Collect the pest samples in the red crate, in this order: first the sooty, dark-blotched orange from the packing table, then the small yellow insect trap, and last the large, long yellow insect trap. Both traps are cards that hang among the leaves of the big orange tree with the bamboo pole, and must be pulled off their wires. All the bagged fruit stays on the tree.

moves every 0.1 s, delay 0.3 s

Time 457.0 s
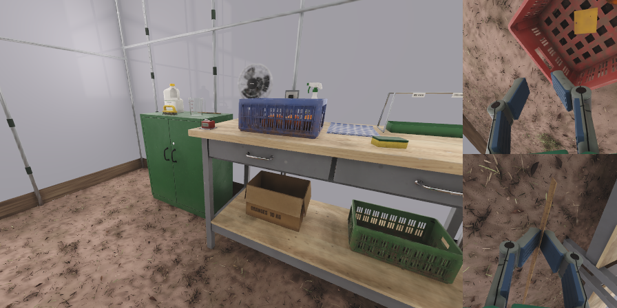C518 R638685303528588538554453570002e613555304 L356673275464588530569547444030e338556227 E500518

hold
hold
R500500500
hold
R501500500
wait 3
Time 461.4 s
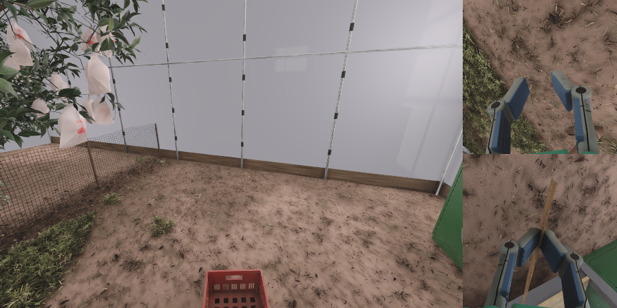C517 R638685304528588537553453570002e615556301 L356673275464588530569547444030e338556233 E500518

B499482584
B500483582
B500483581
B500484578
B499484576
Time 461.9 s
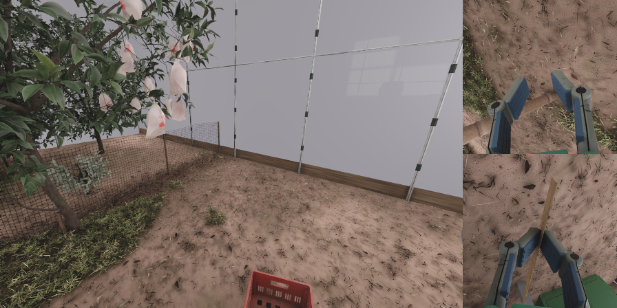C518 R638685304528588537553453570002e613556304 L356673275464588530569547444030e338556227 E500518

B499485574
B499486571
B500486568
B500486566
B499487562
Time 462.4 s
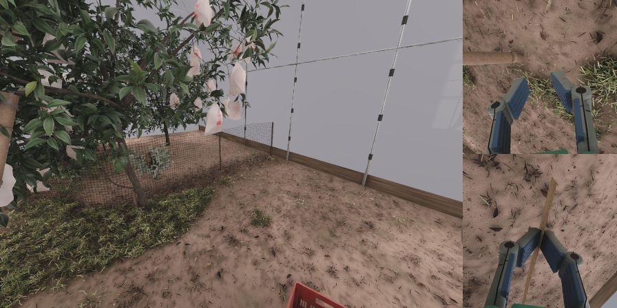C518 R638685304528588537554453570002e613556304 L356673275464588530569547444030e338556227 E500518

B499488559
B499489555
B500490552
B500490548
B499491544
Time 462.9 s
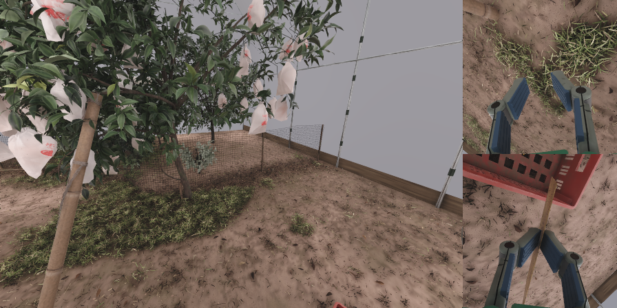C518 R638685304528588537553453570002e613556304 L356673275464588530569547444030e338556227 E500518

B499492540
B499493536
B500493531
B500494526
B500495522
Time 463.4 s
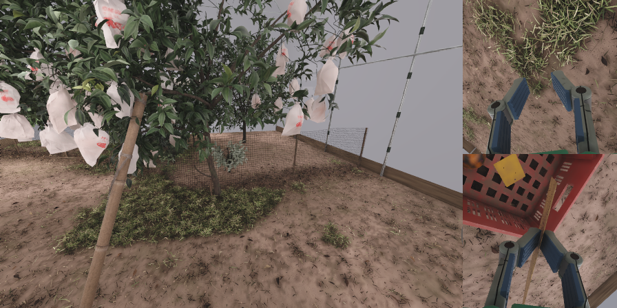C518 R638685304528588537553453570002e613556304 L356673275464588530569547444030e338556227 E500518

B499497518
B499498514
B500498509
B500499504
hold
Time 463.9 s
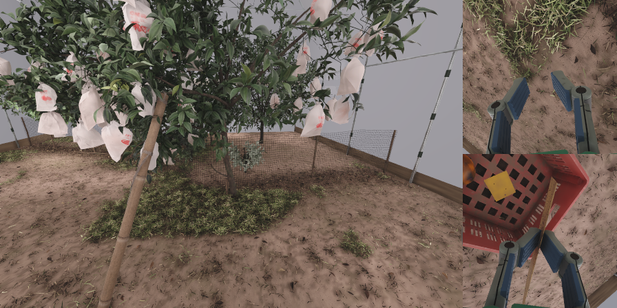C518 R638685304528588537554453570002e613556304 L356673275464588530568547444030e338556227 E500518

hold
hold
R497508504500499500500
R494517508500498500500
R491528513500497500500
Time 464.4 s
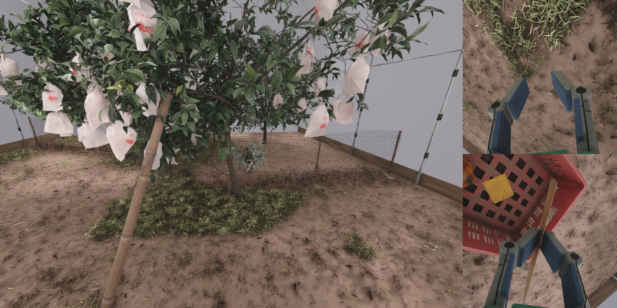C518 R638685304528588537553453570002e613556304 L356673275464588530569547444030e338556227 E500518

R490536516500497500500
R490541515500497500500e485540497
R492542511500497500500e485540494
R494542507e490543489
R497542504e492542485
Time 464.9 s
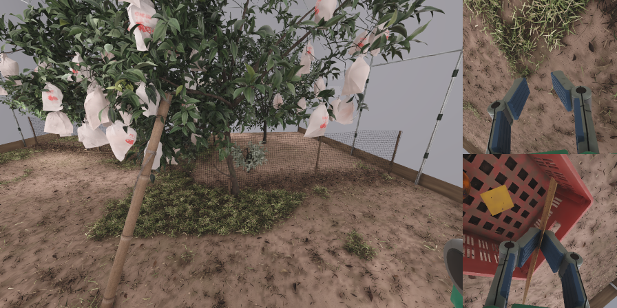C518 R634701311527588538550453573002e608571304 L356673275464588530569547444030e338556227 E500518

R499542501e492543482
R499542500e492543479
R500540499e493542476
R500537499e493540473
R500530499e494533475
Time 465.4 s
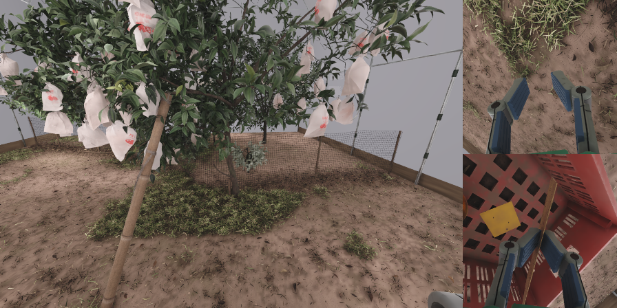C518 R632725313526588539549453574002e603594295 L356673275464588530569547444030e338556227 E500518

R500522500e495526479
R500514500e497518484
R500509500e498512489
Re499506494
hold
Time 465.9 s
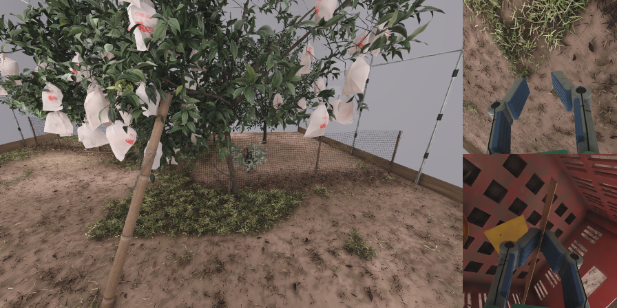C518 R632740313526588539549453574002e600610283 L356673275464588530569547444030e338556227 E500518

hold
hold
R501499500501500501524
hold
hold
hold
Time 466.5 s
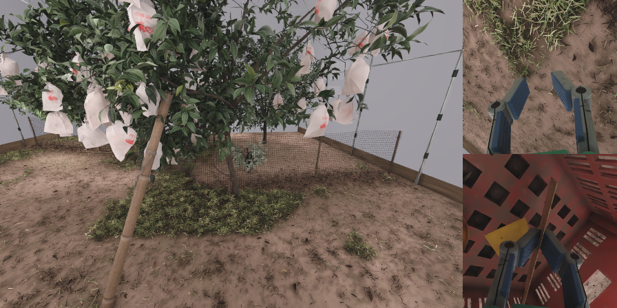C518 R632742313526588539549453574002e600612282 L356673275464588530569547444030e338556227 E500518

hold
hold
hold
hold
hold
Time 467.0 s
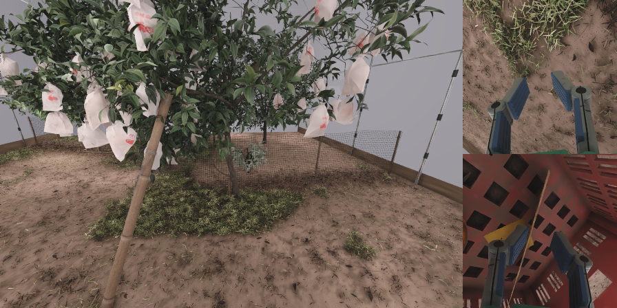C518 R632742313526588539549453573030e600612281 L356673275464588530569547444030e338556227 E500518

R497491496
R495482492
R493468490499499499500e499467531
R492458489e498459535
R495450493e503452533
